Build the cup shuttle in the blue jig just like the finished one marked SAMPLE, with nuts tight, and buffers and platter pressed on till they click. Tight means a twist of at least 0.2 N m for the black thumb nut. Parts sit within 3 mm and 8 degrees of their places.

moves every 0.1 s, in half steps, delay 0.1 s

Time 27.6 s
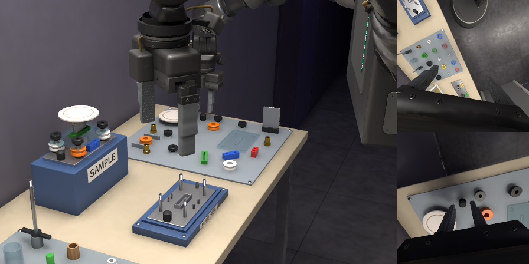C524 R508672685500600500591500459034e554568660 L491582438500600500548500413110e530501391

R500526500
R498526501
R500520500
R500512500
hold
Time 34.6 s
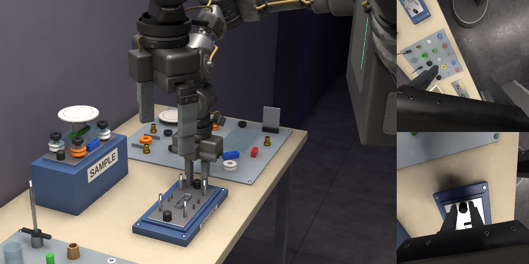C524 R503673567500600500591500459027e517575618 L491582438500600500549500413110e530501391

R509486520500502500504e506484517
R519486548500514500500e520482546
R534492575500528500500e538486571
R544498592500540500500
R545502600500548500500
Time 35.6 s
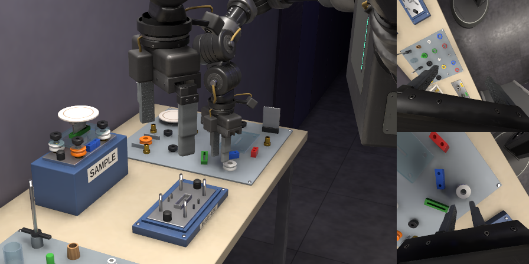C524 R518671603500600500555500417031e540572649 L491582438500600500548500413110e530501391

R537508582500534500500e570486549
R525508557500522500500e549494531
R515510533
R506506513
R502502504
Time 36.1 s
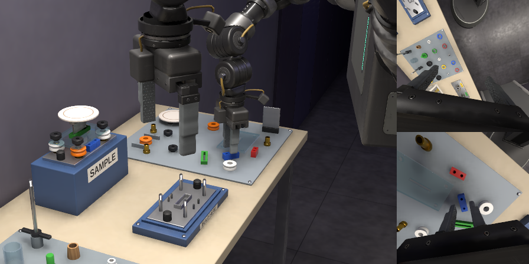C524 R525673618500600500537500407031e556571660 L491582439500600500549500413110e530501391

hold
hold
hold
R502508499
R501516497
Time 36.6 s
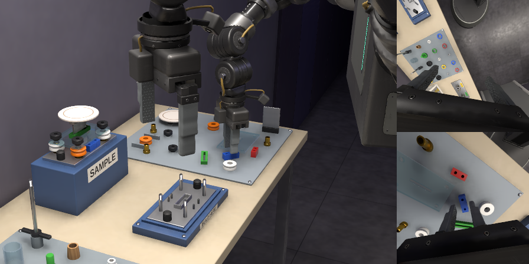C524 R525674618500600500537500407031e556571660 L491582439500600500548500413110e530501391

R501522497
R500522500
R500518500
R500512500
hold
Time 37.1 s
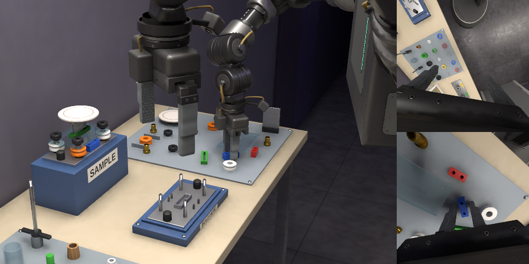C524 R525679618500600500537500407031e555574659 L491582438500600500548500413110e530501391

hold
hold
R502500499500500500477
hold
hold
hold
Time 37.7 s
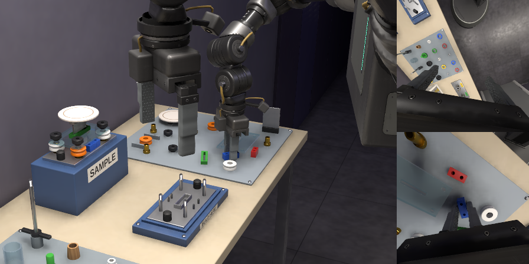C524 R526679618500600500537500407015e555575659 L491582438500600500548500413110e530501391

hold
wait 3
R500486500
R497472493
R487458466500494500500
R479456435500488500500
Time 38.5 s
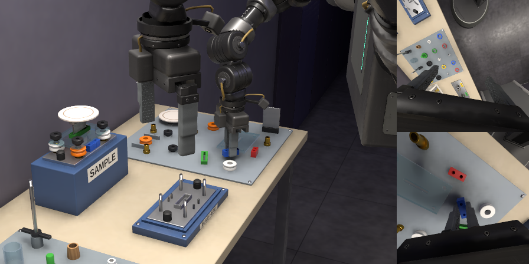C524 R525674616500600500538500408015e554572659 L491582439500600500548500413110e530501391

R470458413500478500500e424484453
R467466401502470499500
R466470399502466499500
R468472398499464498500
R468472400499464498500
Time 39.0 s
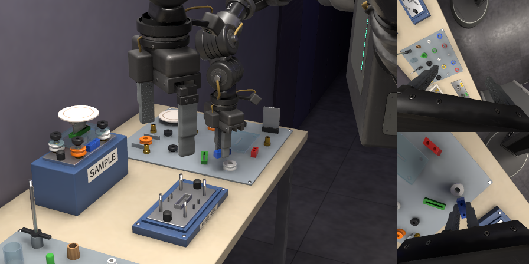C524 R518666595500600501557501418015e538570648 L491582438500600500549500413110e530501391

R467474401500464500500e425484415
R468472398500466500500e425470406
R468472398500466500500e431458404
R465472397500464500500e440466400
R466476399500464500500e451476406
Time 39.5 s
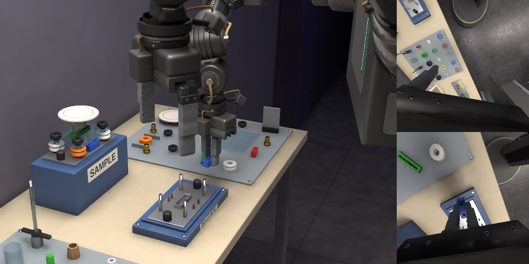C524 R510659569500600500579500439015e519565625 L491582438500600500548500413110e530501391

R466486399498468501500e458488402
R470504404498472501500
R476532427498482501500
R485556452
R494554481
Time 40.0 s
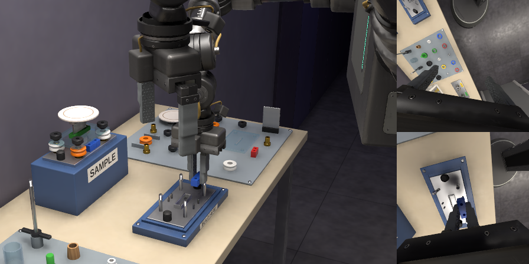C524 R503661547500600500591500459015e509564602 L491582438500600500548500413110e530501391

R498540495
R501522502
R501512502
R503506501
R500506500
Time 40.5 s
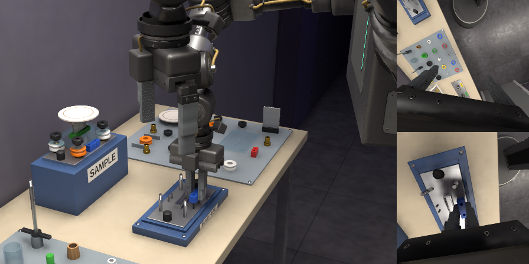C524 R502669545500600500591500459015e509571599 L491582438500600500548500413110e530501391

hold
hold
hold
hold
hold
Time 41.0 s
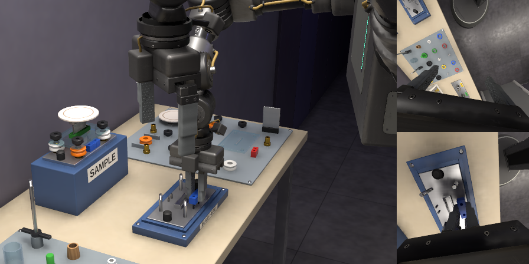C524 R502669545500600500591500459015e509571598 L491582438500600500549500413110e530501391

R500502500
R500506500
R500510500
R500510500
R500510500
R500510500
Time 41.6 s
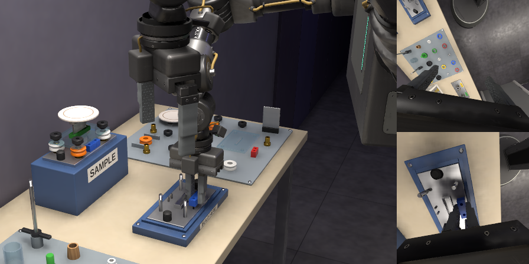C524 R502671545500600500591500459015e510572598 L491582438500600500549500413110e530501391

R502510499
R502510499
R500510500
R501508502
hold
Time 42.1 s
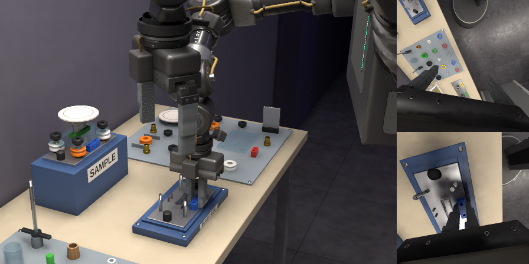C524 R502673545500600500591500459015e510574598 L491582438500600500548500413110e530501391

hold
R500500500
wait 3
R500500500500500500510
R500500500500500500507
hold
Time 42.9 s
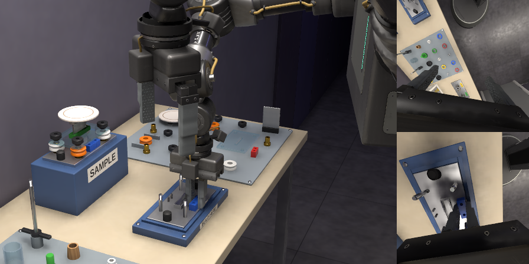C524 R502673545500600500591500459022e510575598 L491582438500600500549500413110e530501391

hold
R500494500
R501480502
R502458505
R510432517
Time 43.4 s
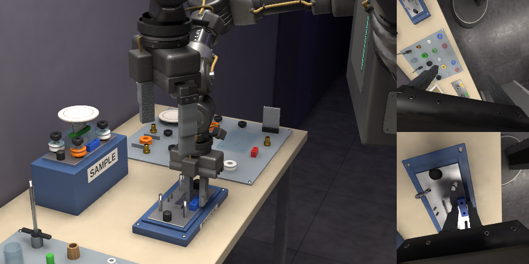C524 R502670545500600500591500459022e510572599 L491582438500600500548500413110e530501391

R520424539
R536448570500498500500
R549480594502496499500e529478590
R556504604e539494597
R556516606499496498500e549502599
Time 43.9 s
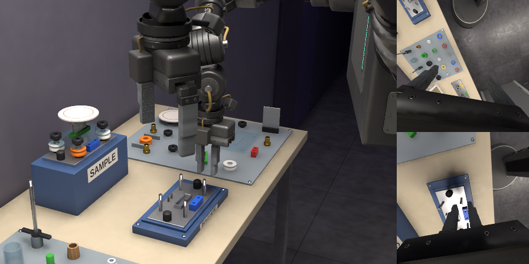C524 R511659563499600500592501461022e515564617 L491582438500600500548500413110e530501391

R556522606499496498500
R556520604500496500500
R555520603500496500500
R556522604502496499500
R555522603502496499500
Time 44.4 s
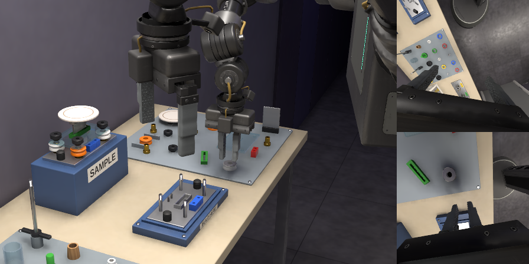C524 R523664587500600500593500464022e528566638 L491582438500600501549500413110e530501391

R556522604500494500500e600502587
R554520605
R552518602500496500500
R552520595
R542520580500498500500
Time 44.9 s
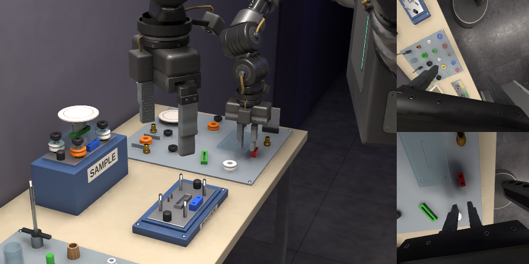C524 R537669613500600500594500467022e553567660 L491582439500600500548500413110e530501391

R530518557
R517514532
hold
R501502502
R500500500
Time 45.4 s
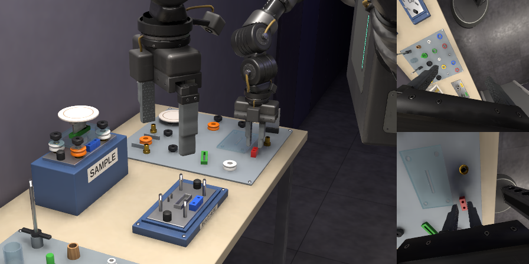C524 R542673623500600500595500468022e568568667 L491582439500600500549500413110e530501391

hold
hold
R500506500
R502516499
R501522497
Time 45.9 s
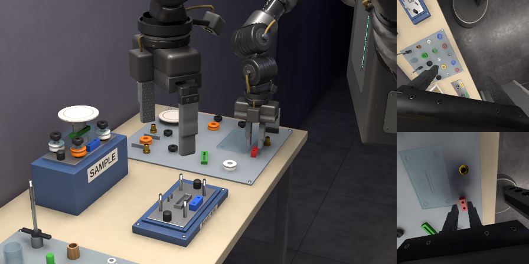C524 R542673623500600500595500468022e568568666 L491582439500600500548500413110e530501391

R499524498
R500518500
R500512500
R500506500
hold
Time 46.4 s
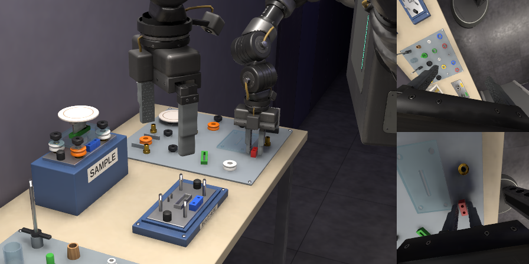C524 R542678623500600500595500468022e567571666 L491582438500600500548500413110e530501391

hold
R500500500500500500485
hold
hold
hold
hold
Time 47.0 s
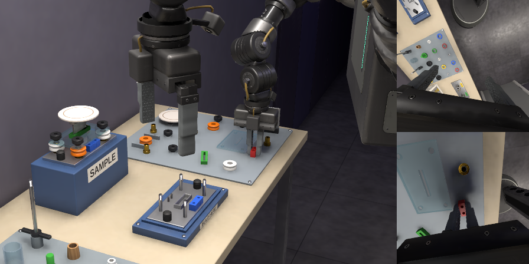C524 R542678623500600500595500468013e567571666 L491582438500600500548500413110e530501391

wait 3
R499484498e496488500
R493468490e488480499
R473458464e456478485
R450460437e421486465
R432466417502502499500
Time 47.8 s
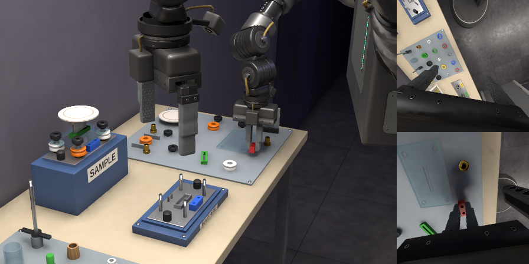C524 R540673620500600500595500468013e564568665 L491582439500600500548500413110e530501391

R429474409502504499500
R425480406500504500500
R428480407500504500500
R428480407500504500500
R428478407500504500500e413486414
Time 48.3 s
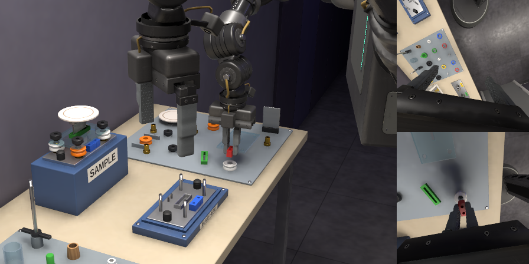C524 R521666596500600500594500465013e534567644 L491582438500600500549500413110e530501391

R428480407498504501500e424484414
R428480407498504501500
R428480407500504500500
R428480407500504500500
R428482407500504500500
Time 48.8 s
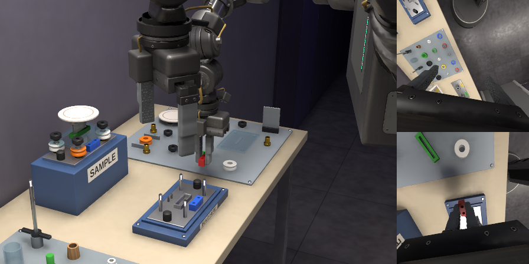C524 R505662575500600500592500462013e520564626 L491582438500600500549500413110e530501391

R431490410
R438512420499502503500
R450534437499502503500
R470542463e488526448
R488536488
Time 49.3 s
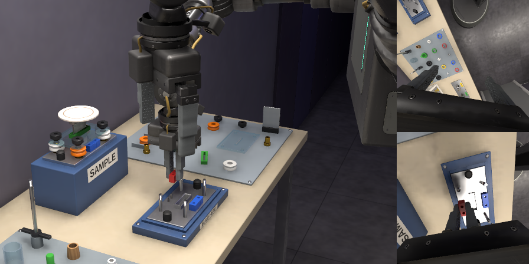C524 R489662554500600500591500459013e510566604 L491582438500600500549500413110e530501391

R498524501
R502516504
hold
R503504501
R500502500
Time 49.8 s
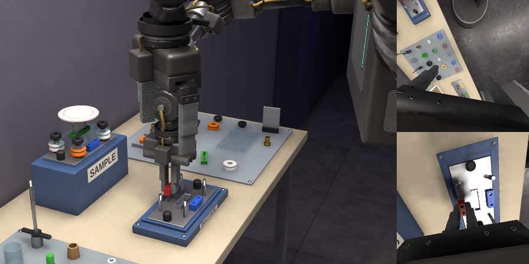C524 R487668552499600500591500459013e510570601 L491582439500600500548500413110e530501391

hold
hold
hold
hold
R502502499
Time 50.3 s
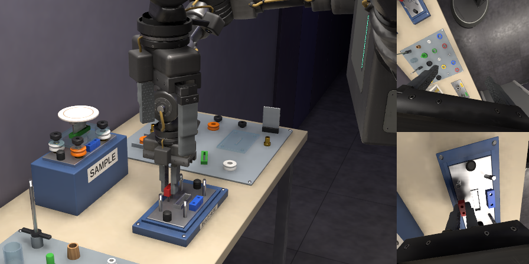C524 R487669552499600500591500459013e510570601 L491582438500600500549500413110e530501391

R502506499
R503508501
R501510502
R498510501
R500510500
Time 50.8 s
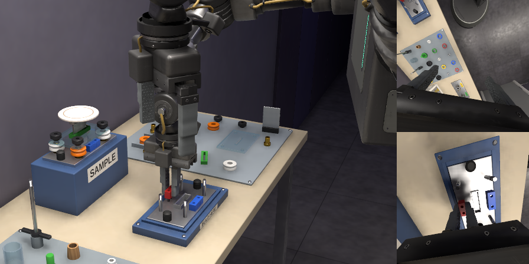C524 R487671552500600500591500459013e510571600 L491582438500600500549500413110e530501391

R500510500
R500510500
R500510500
R502508499
hold
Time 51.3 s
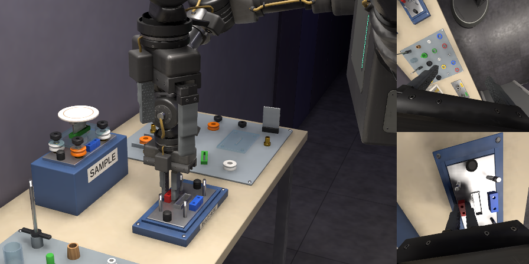C524 R487673552499600500591500459013e510573600 L491582438500600500548500413110e530501391

R500502500
hold
hold
R500502500502500499510
R500502500502500499507
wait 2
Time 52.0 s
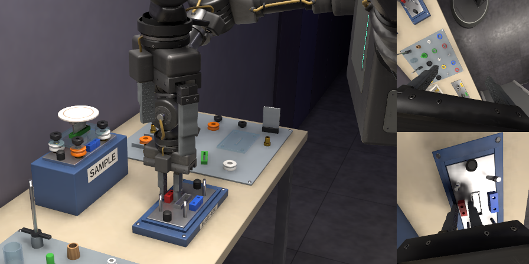C524 R487673552500600501591500459021e510573599 L491582438500600500548500413110e530501391

R500490500
R500476500
R497454512
R493436534
R485440564500498500509
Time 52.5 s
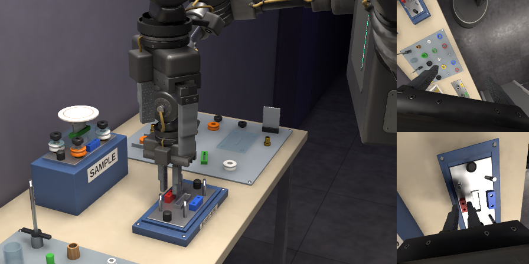C524 R487667553500600501591501459020e510570601 L491582438500600500548500413110e530501391

R477466591499496498500e520462570
R474494608499492498500e525478570
R471506616500492500500e528488568
R472512613500490500500e526494558
R470512614500492500500
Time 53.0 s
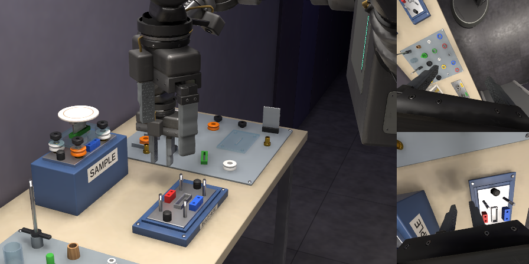C524 R481662577500600500593500464029e514563616 L491582439500600500549500413110e530501391

R472512613500492500500
R472510613500492500500
R474512613500490500500
R474514613501490502500
R474516608501492502500
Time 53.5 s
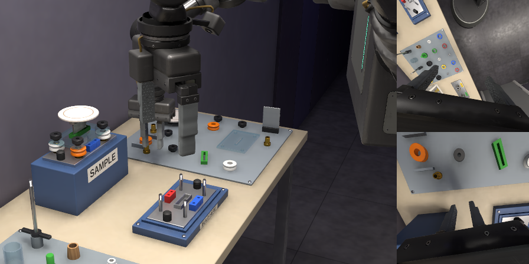C524 R472665609500600500596500473029e521563628 L491582438500600500549500413110e530501391

R474520599501494502500e501508502
R480522577e496516495
R488524547
R496520520
R498510505
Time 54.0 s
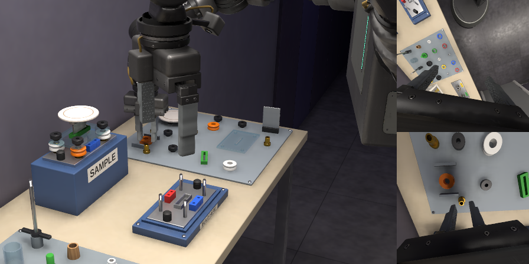C524 R468671625500600500597500475029e521567628 L491582438500600500549500413110e530501391

hold
hold
hold
hold
R500510500
R500518500
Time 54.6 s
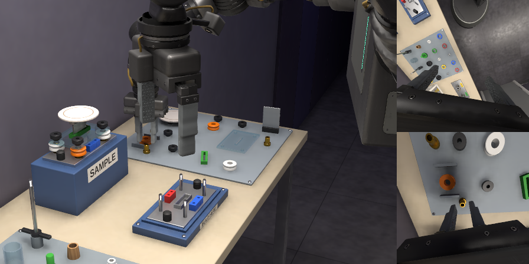C524 R468671625500600500597500475029e521568628 L491582438500600500548500413110e530501391

R499526498
R500524500
R500520500
R500512500
hold
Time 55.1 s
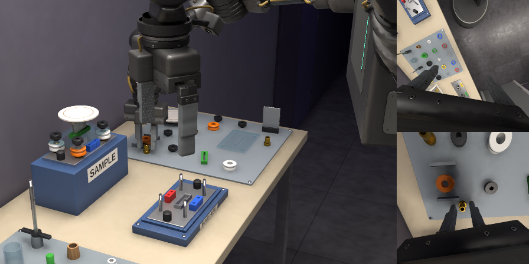C524 R468677625500600500597500475029e520572625 L491582438500600500548500413110e530501391

hold
R500500500500500500477
hold
hold
hold
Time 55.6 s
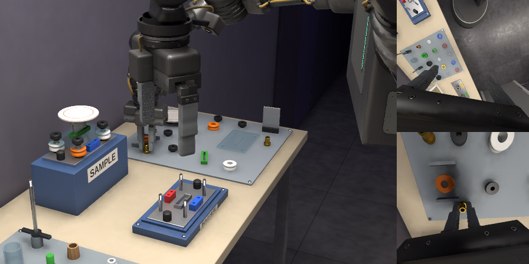C524 R468677625500600500597500475013e520572625 L491582438500600500548500413110e530501391

hold
hold
R501488493
R506474480
R516466447
R527468418
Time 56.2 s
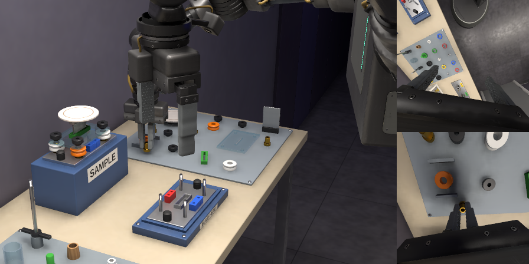C524 R469674622499600500597501475012e521570627 L491582439500600500548500413110e530501391

R532470396
R533474389e491476489
R534476386
R532478387
R534478386
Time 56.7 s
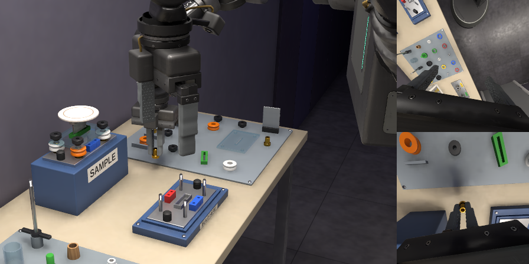C524 R478666593499600500597501475012e519564625 L491582438500600500549500413110e530501391

R534478386
R533476389
R533478389e470488439
R533478389e469490431
R533478389
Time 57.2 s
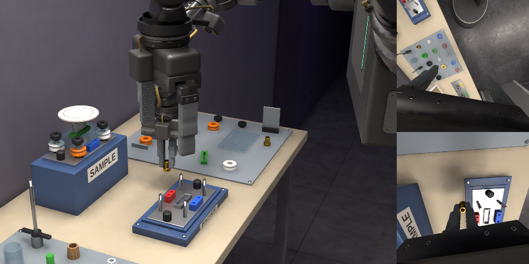C524 R486661568499600500597501475012e514563615 L491582439500600500549500413110e530501391

R534476386
R535478388
R532484396
R528490406
R520504432
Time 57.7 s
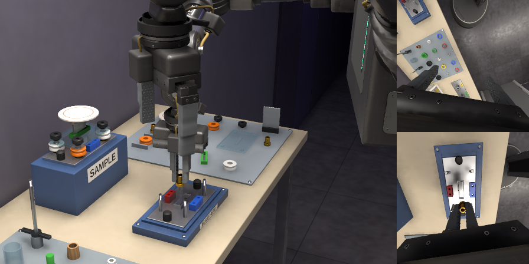C524 R494656541500600500597500475012e508562596 L491582438500600500548500413110e530501391

R510514465
R504518489
R502512499
R501506502
R500504500
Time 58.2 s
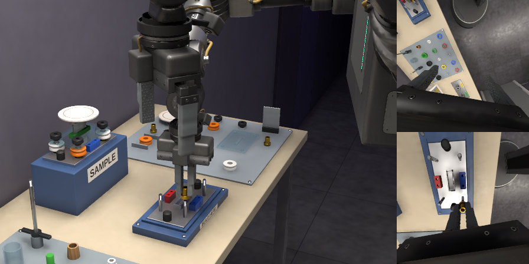C524 R496659534500600500597500475012e507565588 L491582439500600500548500413110e530501391

R500502500
hold
hold
hold
hold
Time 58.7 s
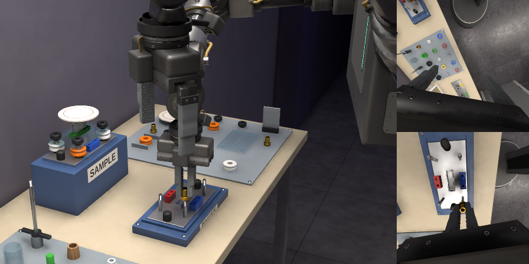C524 R496660534500600500597500475012e507566588 L491582438500600500549500413110e530501391

R500500500
R500502500
R500506500
R500510500
R500512500
R502512499
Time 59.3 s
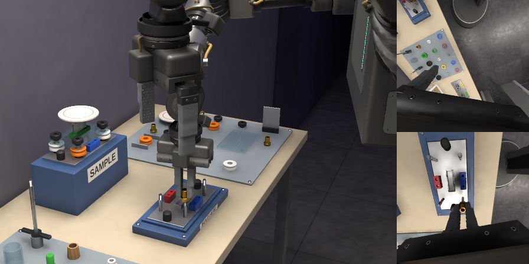C524 R496661534500600500597500475012e507567587 L491582438500600500549500413110e530501391

R502512499e499502494
R500510500
R500510500
R500512500
R501512502
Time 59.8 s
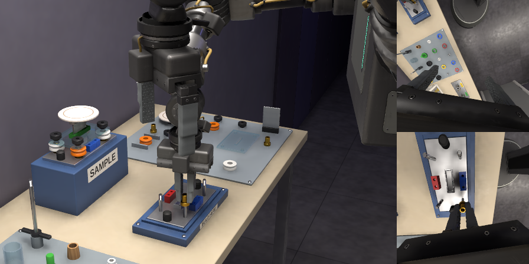C524 R496664534500600500597500475012e507568587 L491582438500600500548500413110e530501391

R501512502
R501516502
R499522503
R498500501
hold
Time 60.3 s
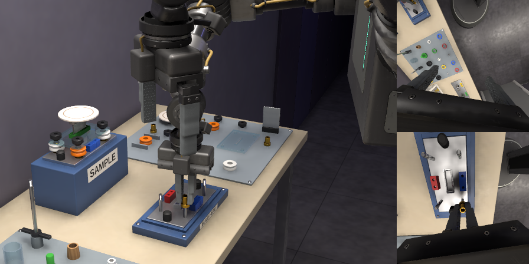C524 R496664533499600500597501475013e507568587 L492582438500600500548500413110e530501391

hold
hold
hold
hold
hold
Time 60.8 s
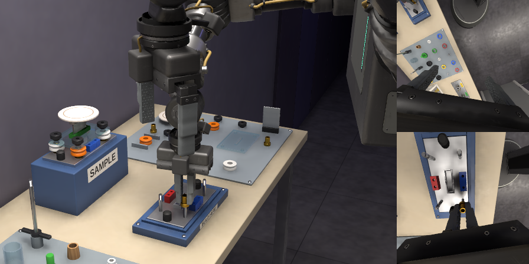C524 R496664534500600500597500475012e507568587 L491582438500600500549500413110e530501391

R500498500
R501496502
R501494502
R500498500
R502504499
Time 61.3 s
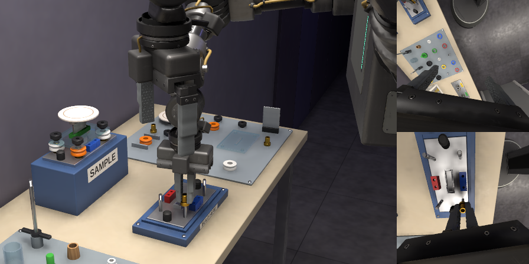C524 R496664534500600500597500475012e507568587 L491582438500600500548500413110e530501391

R502510499
R500512500
R498512501
R500512500
R502512499
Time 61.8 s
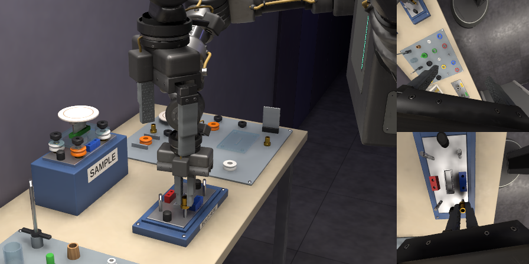C524 R496666534500600500597500475012e507570586 L491582438500600500548500413110e530501391

R502512499
R500512500
R500512500
R500512500
R500512500
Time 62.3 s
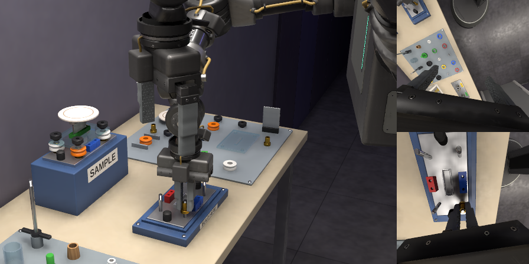C524 R496669533500600500597500475012e508572586 L491582438500600500548500413110e530501391

R500512500
R500512500
R500510500
hold
hold
